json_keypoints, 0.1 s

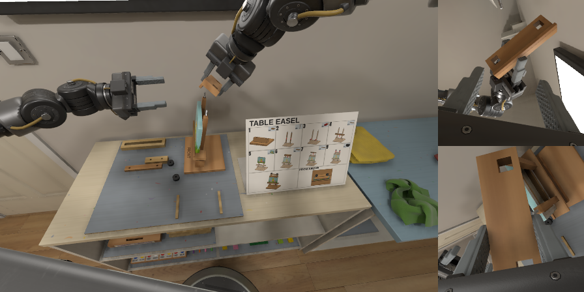R 584 101 1151, 28 54 -79, -14 -80 -59, 50. L 532 243 1143, 33 -95 0, 82 28 50, 65. Camera 129 13 1381, 68 11 -73, 15 -99 0
{"right": {"points": [550.9, 36.1, 1246.2, 589.1, 128.8, 1171.5, 579.2, 73.1, 1130.2]}, "left": {"points": [493.0, 356.0, 1143.4, 567.0, 254.5, 1164.2, 497.2, 230.7, 1121.5]}}

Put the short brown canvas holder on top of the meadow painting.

{"right": {"points": [560.3, 67.7, 1237.6, 603.9, 147.6, 1153.7, 605.8, 94.3, 1125.7]}, "left": {"points": [512.2, 385.9, 1146.5, 586.5, 284.6, 1167.2, 516.8, 260.6, 1124.5]}}
